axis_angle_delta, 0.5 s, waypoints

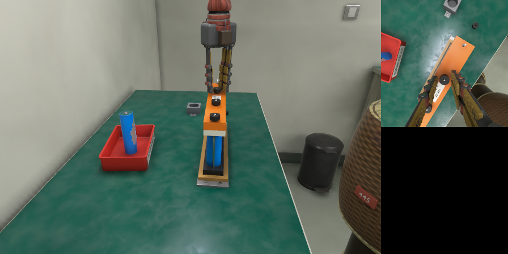R 479 -348 201, -1 0 -100, -98 -21 1, 34. Base. Camera 725 379 444, -19 -87 -45, -98 22 -1

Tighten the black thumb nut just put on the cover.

position: 0.0 0.0 0.0; rotation: 0.01 0.00 1.00 28.3; gripper: 1.4
base: 0.0 -0.1 0.0
